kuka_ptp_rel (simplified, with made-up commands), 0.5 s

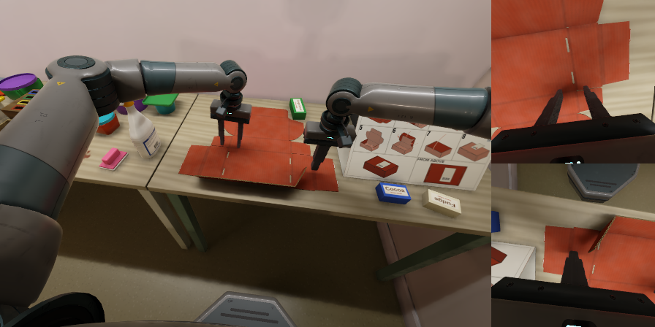R joints 91 38 -100 107 -93 81 -108, 586 -176 832, 2 0 -100, 4 100 0, 0. L joints 90 23 -101 82 -91 83 -123, 680 126 818, 0 7 -100, 4 100 7, 53. Torso joints 628. Base. Camera 132 8 1349, 64 7 -76, 11 -99 0

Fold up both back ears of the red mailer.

R: PTP_REL {A1 -0.25, A2 -8.73, A3 -3.11, A4 -21.30, A5 -0.67, A6 3.15, A7 -12.00}
L: PTP_REL {A1 0.34, A2 2.79, A3 -1.59, A4 -4.69, A5 -1.80, A6 1.29, A7 -7.18}
L: GRIP(0.3)
